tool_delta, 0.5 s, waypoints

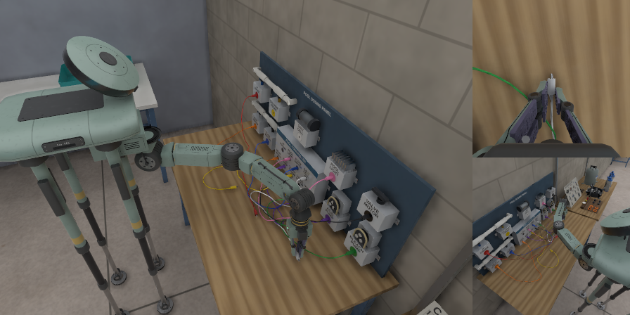R 234 1020 676, 3 98 -17, -99 0 -15, 12. Base. Camera 1072, 0 63 77, 100 0 0

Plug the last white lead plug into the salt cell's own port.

R458549401504502452488 B500500500
